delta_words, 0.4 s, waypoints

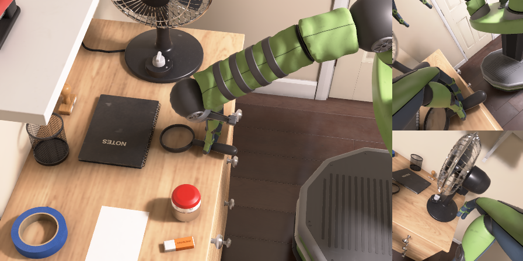R 157 959 1328, 0 100 0, -99 0 16, 118, tips 15 -28 141, 23 110 144, 6 110 144. L 35 1143 980, -2 100 -7, -32 -7 -95, 16, tips 14 -26 147, 22 -57 143, 6 -57 144. Camera 1168, 0 75 67, 100 -1 0

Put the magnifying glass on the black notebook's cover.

R right 0 tipaway 0 L up 37 away 1 tipaway 0 close 15t504470497i498517493m500511495
